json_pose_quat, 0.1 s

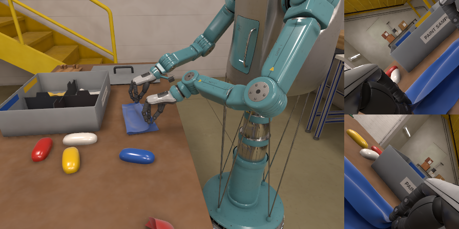R 552 -108 45, 32 7 -94, 92 22 33, 0, tips 13 40 125, 25 46 124, 3 52 127. L 501 96 49, 33 0 -95, -95 1 -33, 0, tips 13 -40 125, 20 -49 125, 4 -49 124. Base. Camera 528 905 510, -12 -87 -48, -99 14 0
{"right": {"position": [0.552, -0.108, 0.045], "rotation": [0.106, 0.612, 0.773, 0.129], "gripper": 0.000, "thumb": [0.013, 0.040, 0.125], "index": [0.025, 0.046, 0.124], "middle": [0.003, 0.052, 0.127]}, "left": {"position": [0.501, 0.096, 0.049], "rotation": [0.117, -0.694, 0.701, -0.116], "gripper": 0.000, "thumb": [0.013, -0.040, 0.125], "index": [0.020, -0.049, 0.125], "middle": [0.004, -0.049, 0.124]}, "base": [0.000, 0.000, 0.000]}

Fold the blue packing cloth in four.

{"right": {"position": [0.544, -0.108, 0.036], "rotation": [0.115, 0.607, 0.773, 0.140], "thumb": [0.017, 0.061, 0.117], "index": [0.019, 0.035, 0.119], "middle": [0.005, 0.043, 0.122]}, "left": {"position": [0.492, 0.095, 0.038], "rotation": [0.125, -0.695, 0.696, -0.126], "thumb": [0.017, -0.060, 0.116], "index": [0.019, -0.036, 0.120], "middle": [0.004, -0.044, 0.122]}}
